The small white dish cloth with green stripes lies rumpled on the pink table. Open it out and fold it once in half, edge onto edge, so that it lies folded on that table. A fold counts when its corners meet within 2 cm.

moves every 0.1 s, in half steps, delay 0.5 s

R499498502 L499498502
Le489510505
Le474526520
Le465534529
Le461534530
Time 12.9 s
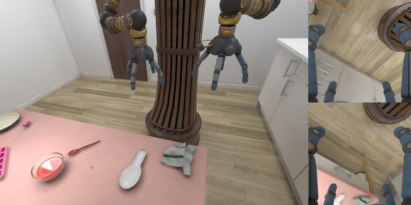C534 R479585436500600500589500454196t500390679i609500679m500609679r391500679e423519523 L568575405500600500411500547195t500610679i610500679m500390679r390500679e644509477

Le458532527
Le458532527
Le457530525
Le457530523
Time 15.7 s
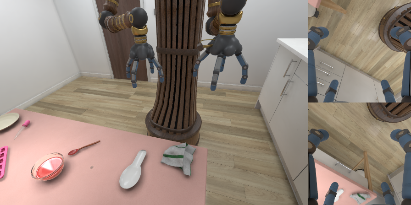C534 R480583434498600495591499459179t500401679i599500679m500599679r401500679e422519523 L565574400499600500413499549179t500600679i599500679m500401679r400500679e589535498

R508458477474472510500t500508500i489500500m500489500r511500500 L456476417498516499500t500492500i489500500m500511500r511500500
R507458475474472510500t500509500i489500500m500489500r511500500 L455476415498516499500t500492500i489500500m500511500r512500500
R507458473474472510500t500509500i489500500m500489500r511500500 L455476415498516499500t500491500i488500500m500512500r512500500
R509456473474472510500t500509500i488500500m500488500r512500500 L453476416498516499500t500491500i488500500m500512500r512500500
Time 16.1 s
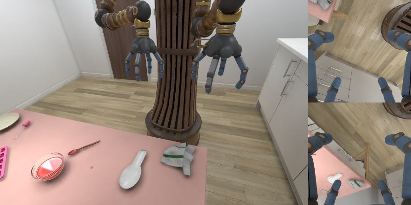C534 R481575428494598479597501475159t500408679i586500679m500586679r414500679e417516521 L557570386499600501419499558158t500591679i586500679m500414679r414500679e563534486

R509456473472472510500t500509500i488500500m500488500r512500500 L454476418498516499500t500491500i488500500m500512500r512500500
R507458475472472510500t500509500i488500500m500488500r512500500 L454478418498516499500t500491500i488500500m500512500r512500500
R507458475474472510500t500511500i487500500m500487500r513500500 L456478417496518499500t500489500i488500500m500512500r512500500
R507456473474472510500t500512500i487500500m500487500r513500500 L455476415496518499500t500488500i488500500m500512500r513500500
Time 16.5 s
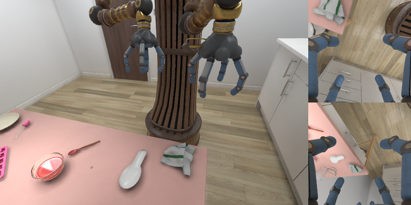C534 R483566422494591459600505496135t500419679i573500679m500573679r427500679e411511520 L547566368499600501426499567135t500582679i573500679m500427679r427500679e544526470

R507456473474472510500t500512500i487500500m500487500r513500500 L454476418496516501500t500488500i487500500m500513500r513500500
R507458473474472510500t500513500i487500500m500487500r513500500 L454476418498516501500t500487500i487500500m500513500r513500500
R507458473474470510500t500513499i487500499m500487499r513500499 L454478419498516501500t500487500i487500500m500513500r513500500e486422421
R507458473472470510500t500513499i494500499m500494499r506500499 L457478423496516501500t500487500i487500500m500513500r513500500
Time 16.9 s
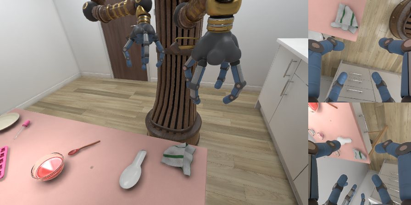C534 R484557414497580440598514515109t500430679i559500679m500559679r441500679e403505518 L537562349500600501435499576109t500570679i559500679m500441679r442500679e535515453

R505458474472472510500t500513500i494500500m500494500r506500500 L462480432496514501500t500487500i494500500m500506500r506500500
R507458475474472510500t500512500i496500500m500496500r504500500 L473484448496510501500t500487499i494500499m500506499r505500499
R507456473474470510500t500503499i492500498m500492498r508500498 L479488464496506501500t500498499i496500499m500504499r504500499
R506456471473470508500t500501500i499500500m500499500r501500500 L489494484498504501500t500491496i482500493m500518493r517500493
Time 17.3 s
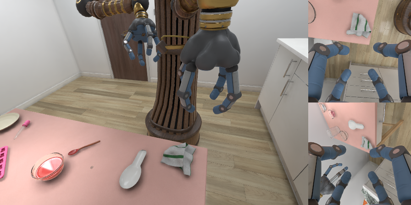C534 R486547407506567426591527532077t500446679i543500679m500543679r457500679e396498517 L527557330501600501445499584078t500554679i544500679m500456679r457500679e531502436

R504458472473472508500t500502499i498500499m500498499r502500499 Lt500497500i499500500m500501500r501500500
R504458472474472510500t500514495i484500493m500484493r516500493 Lt500498501
R504458472474472510500t500500501i501500501m500501501r499500501 Lt500500502
R505460474474474510500t500498501i502500501m500502501r498500501 L501498504t500496498i494500497m500506497r506500497
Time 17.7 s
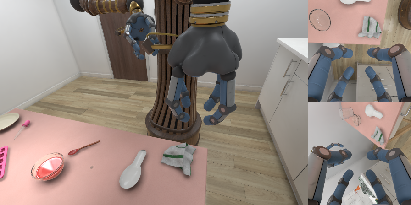C534 R488538401518553417580541544054t500462679i536500679m500536679r464500679e390490516 L520553317501600501453500588052t500537679i534500679m500466679r466500679e530487422

R504466476477476509500t500496503i509500504m500509504r491500504 Lt500500501i501500500m500499500r499500500
R505472482483480505500 Lt500497499i496500498m500504498r504500498
R502478487487486504500i503500501m500503501r497500501 Lt500490496i488500494m500512494r512500494
Lt500499501i504500502m500496502r496500502
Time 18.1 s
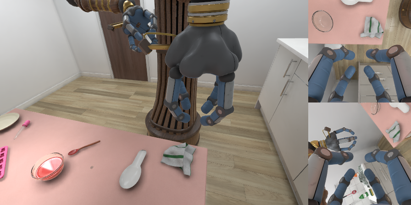C534 R490528394533538414566556550037t500469676i526500675m500526675r474500675e385483516 L519553315501600500454500589045t500535678i530500678m500470678r470500678e531484420

R500496500 Lt500503502
hold
hold
hold
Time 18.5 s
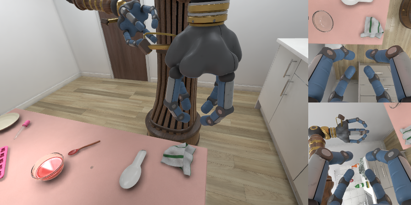C534 R491521389546527415554567551049t500465679i534500679m500534679r466500679e382479515 L519553315500600500454500589040t500532678i528500677m500472677r472500677e531484420

hold
R503498503 L501496504
R503496503 L502496506
hold
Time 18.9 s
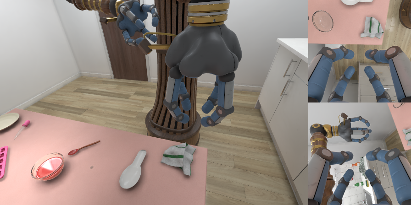C534 R491520388547526416553568550050t500465679i535500679m500535679r465500679e382480516 L519553315500600500454500589044t500532679i532500679m500468679r469500679e531484420

hold
hold
R501500504
R501506504e501508498 L501506502e502498491
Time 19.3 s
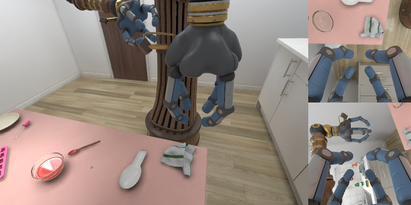C534 R491520388547526416553568550050t500465679i535500679m500535679r465500679e382480516 L519553315500600500454500589045t500532679i532500679m500468679r468500679e530484420

R501518502e501520498 L501516504e502510491
R501528502e501530498 L501528504e502522491
R501538502e501538498 L501536502e504530491
R501546502e504548499 L501546502e505536490
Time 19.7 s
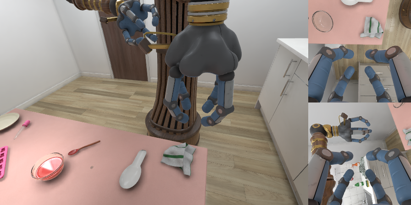C534 R491520388547526415553568550050t500465679i535500679m500535679r465500679e382479516 L519553315500600500454500589045t500532679i532500679m500468679r468500679e530485420

R502554501e506554500 L503554503e506538492
R502552501e504552501 L503552503e504536493
R501544504e502546499 L501544504e504534493
R501540504e501540498 L501538502e504532493
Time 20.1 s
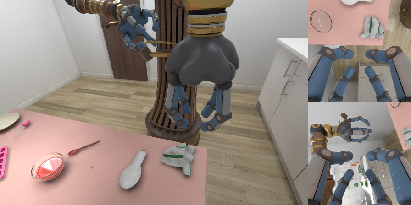C534 R491525388547526416553568550050t500465679i535500679m500535679r465500679e382484516 L519558315500600500454500589045t500532679i532500679m500468679r468500679e530488420

R501540504e501540498 L501538504e504532491
R501538502e501538496 L501536504e502532491
R501538502e501540496 L501536502e502532491
R501542502e501542498 L501542502e504534491
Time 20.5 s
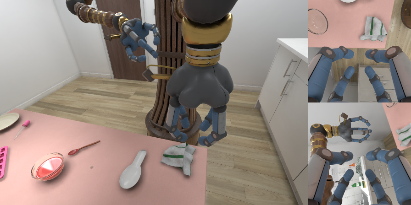C534 R491537388547526416553568550050t500465679i535500679m500535679r465500679e383495516 L519570315500600500454500589045t500532679i532500679m500468679r468500679e531498420

R501542502e501544498 L501542504e504534493
R501538502e501540498 L501538504e504534493
R503538503e501540496 L501538502e504532493
R503542503e501542498 L502540501e504532491
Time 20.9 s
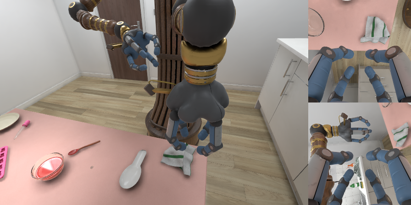C534 R491545388547526415553568550050t500465679i535500679m500535679r465500679e383504516 L519579316500600500454500589045t500532679i532500679m500468679r468500679e531507420

R501542502e501542498 L503540503e502534493
R501538502e501540498 L501538504e502534493
R501534502e498536494 L501534502e502532493
R501524502e496528493 L501524502e500528492
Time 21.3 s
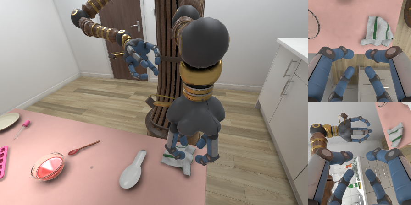C534 R491555388547526415553568550050t500465679i535500679m500535679r465500679e383513516 L519588315501600500454500589045t500532679i532500679m500468679r468500679e531517420

R501512502e498516494 L501512504e502514493
Re501504496
hold
hold
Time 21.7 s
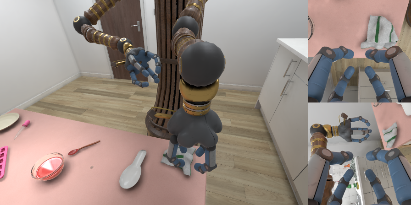C534 R491564388547526416553568550050t500465679i535500679m500535679r465500679e383522516 L519597316500600500454500589045t500532679i532500679m500468679r468500679e531526420

hold
hold
L501516504
L500536508
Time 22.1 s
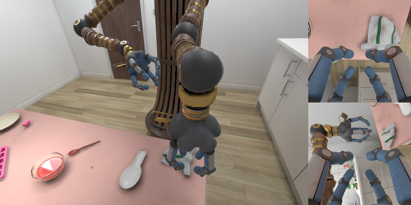C534 R491566388547526415553568550050t500465679i535500679m500535679r465500679e382526516 L519600315501600500454500589045t500532679i532500679m500468679r468500679e530531420

L501558512
L501570512499500502500
L503574510
L502568506
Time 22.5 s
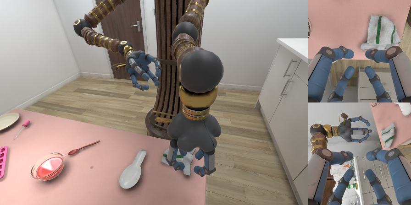C534 R491567388547526415553568550050t500465679i535500679m500535679r465500679e382526516 L519600315500600500454500589045t500532679i532500679m500468679r468500679e530531420

L502554506
L501536504
L501518504
hold
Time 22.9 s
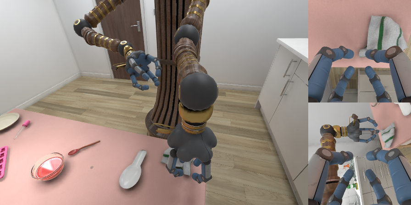C534 R491567388547526415553568550050t500465679i535500679m500535679r465500679e382526516 L519614317500600500454500589045t500532679i532500679m500468679r468500679e532534421

Lt500503502
Lt500504503
L503514503t500505502i497500500m500503500r503500500
L503510503t500504502i495500500m500505500r505500500
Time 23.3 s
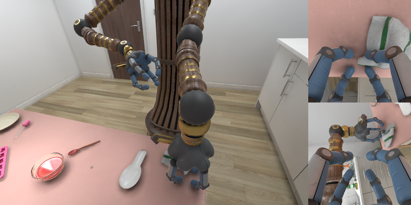C534 R491566389547526415553568550050t500465679i535500679m500535679r465500679e382526516 L519623318499600500454499589043t500530677i532500679m500468679r468500679e535534419

L503506503i494500500m500505500r505500500
Li494500500m500505500r505500500
Li494500500m500505500r505500500
L504504505i494500500m500505500r505500500
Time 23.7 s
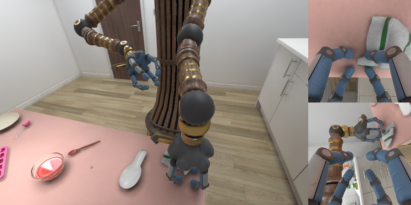C534 R491567388547526415553568550050t500465679i535500679m500535679r465500679e382526516 L519623318499600501454499589042t500530677i532500679m500468679r468500679e536533419

Li494500500m500505500r506500500
L501504504i494500500m500506500r506500500
Li494500500m500506500r506500500
Li494500499m500506499r506500499
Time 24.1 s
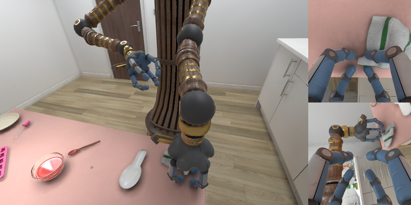C534 R491567388547526415553568550050t500465679i535500679m500535679r465500679e382526516 L519623317499600501454499589037t500530677i526500679m500473679r474500679e536534419

Li493500499m500506499r506500499
Li494500500m500506500r506500500
Li495500500r505500500
Li494500500m500505500r505500500
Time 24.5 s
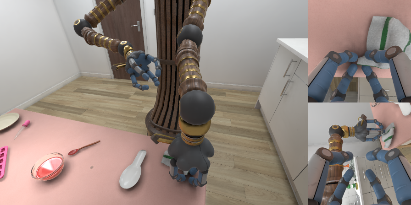C534 R491566388547526415553568550050t500465679i535500679m500535679r465500679e382526516 L519623317499600500454499589031t500530677i519500680m500480679r480500679e536534419

L503502503i493500500m500506499r506500499
Li492500500m500507499r506500499
L502504506i492499499m500509500r508500501
Lm501510500r509499500
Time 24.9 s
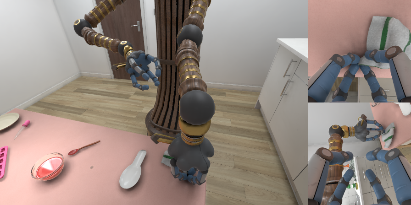C534 R491566388547526415553568550050t500465679i535500679m500535679r465500679e382526516 L519622317499600500454499589025t500530678i512500680m500486679r486500679e535534419

Lt500499500m501510498r510499498
Lt500495498i487498494m500511492r510498492
Lt500492497i482498491m500515489r515498490
Lt500491497i480497490m500517488r518498489
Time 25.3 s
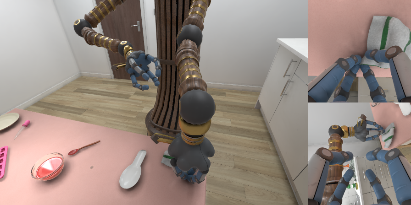C534 R491567388547526415553568550050t500465679i535500679m500535679r465500679e382526516 L519622317499600500454500589024t500532679i508501682m499488681r488501681e535534420

hold
Lm500518491
Li481496490m500519492r520497491
hold
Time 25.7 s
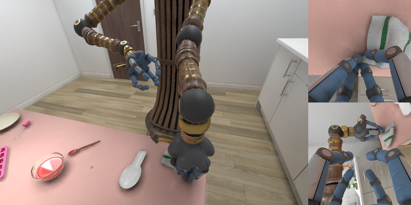C534 R491566388547526415553568550050t500465679i535500679m500535679r465500679e382526516 L519622317500600499454501589020t500530678i509503683m500490683r491502683e535535420

hold
Lt500499500m499519491r519496490
hold
Li479495489r519496490
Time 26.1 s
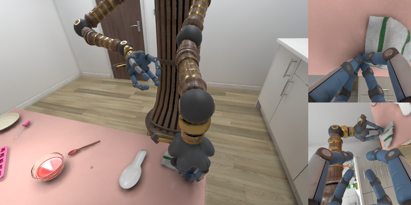C534 R491566388547526415553568550050t500465679i535500679m500535679r465500679e382526516 L519622317500600499454501589012t500522675i507504683m500491682r491503682e535535420

Lm499519490
hold
hold
L500504508
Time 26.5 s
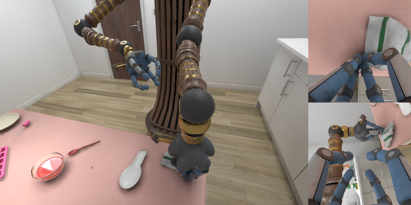C534 R491566388547526415553568550050t500465679i535500679m500535679r465500679e382526516 L519622317500600499454501589010t500522675i509505683m501493683r492504683e535535420

L500498508
L500496506
L499492504
L501490504r520495490
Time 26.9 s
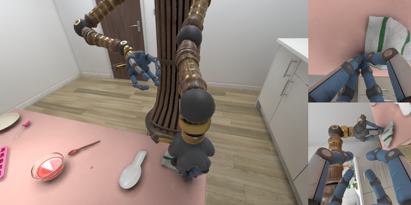C534 R491567388547526415553568550050t500465679i535500679m500535679r465500679e382526516 L519622317500600499454501589009t500522676i509505683m501493682r492504683e535535420

L501488504
L501488504
L501484504
L503478503
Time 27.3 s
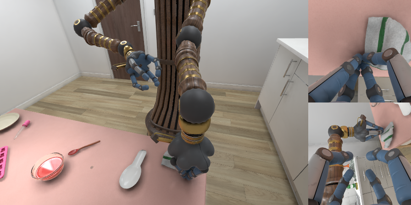C534 R491567388547526415553568550050t500465679i535500679m500535679r465500679e382526516 L519622317500600500454500589009t500522676i509505683m501494682r492505683e535535421

L501470504
L501466502
L501466504
L501468504
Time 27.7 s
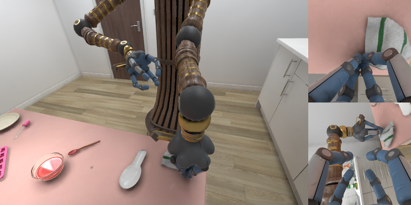C534 R491566388547526416553568550050t500465679i535500679m500535679r465500679e382526516 L519619318500600500454500589009t500522676i509505683m501494682r493505683e534535421

L501474504
L501486502
hold
hold
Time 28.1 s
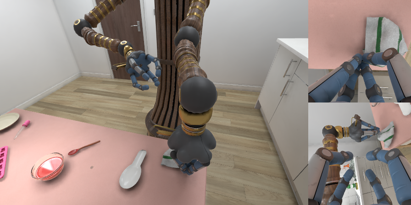C534 R491567388547526416553568550050t500465679i535500679m500535679r465500679e382526516 L519613318499600499454500589009t500522676i509505683m501494682r493505683e533536422

hold
R502492499500498500500 L501478510498506501500
R504484499 L499456517496512501500e483510519
L494438524493518504500e479516527
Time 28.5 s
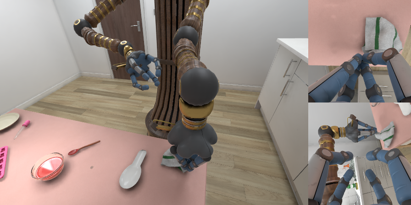C534 R491567388547526415553568550050t500465679i535500679m500535679r465500679e382526516 L519609318499600500454500589009t500522676i509505683m501494682r493505683e532535422

L494424529491524505500
R501498502 L495412533491528505500
L493408533491530505500
L491408536489532505500
